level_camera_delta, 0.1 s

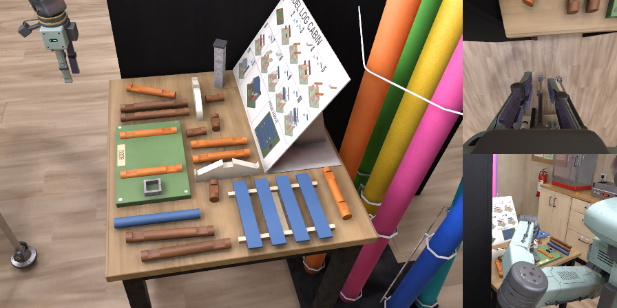R -405 684 930, 0 100 0, 12 0 -99, 29. Base. Camera 773, 2 73 69, 100 -3 0

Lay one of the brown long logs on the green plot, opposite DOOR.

R500500500 B501499500
